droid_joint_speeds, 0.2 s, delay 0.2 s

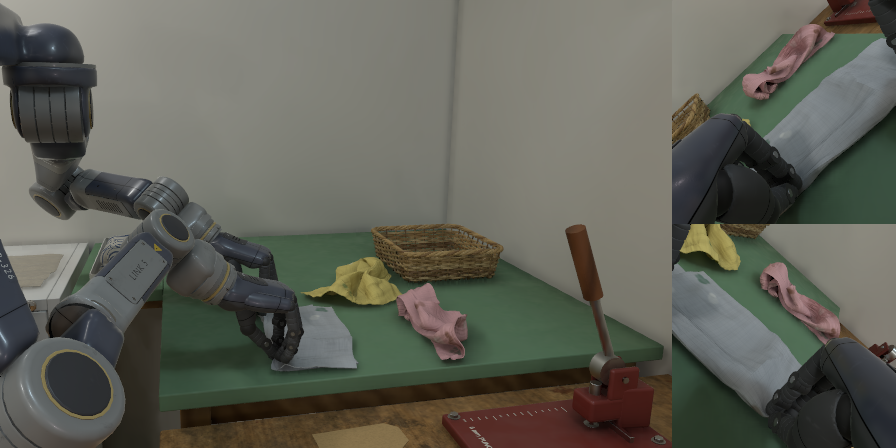R joints 24 44 -96 108 -1 -72 64, 426 65 21, 22 13 -97, 89 38 26, 0, tips 15 39 123, 21 47 125, 4 44 124, -12 47 122, -28 49 110. L joints 107 54 -129 130 3 -49 50, 389 234 21, 26 -2 -97, -97 3 -26, 0, tips 15 -44 122, 22 -49 125, 6 -47 125, -12 -47 122, -28 -48 110. Torso joints 525. Base. Camera 471 -773 385, 4 98 -21, 100 -4 2

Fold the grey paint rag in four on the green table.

[-0.01, 0.01, 0.01, 0.01, 0.01, -0.01, -0.01, 1.00, 0.000, 0.000, 0.000, 0.000, 0.000, 0.000, 0.000, 0.000, 0.000, 0.000, 0.000, 0.000, 0.000, 0.000, 0.000, 0.00, 0.00, 0.02, 0.01, 0.02, -0.01, -0.01, 1.00, 0.000, 0.000, 0.000, 0.000, 0.000, 0.000, 0.000, 0.000, 0.000, 0.000, 0.000, 0.000, 0.000, 0.000, 0.000, -0.005, 0.000, 0.000, 0.00]
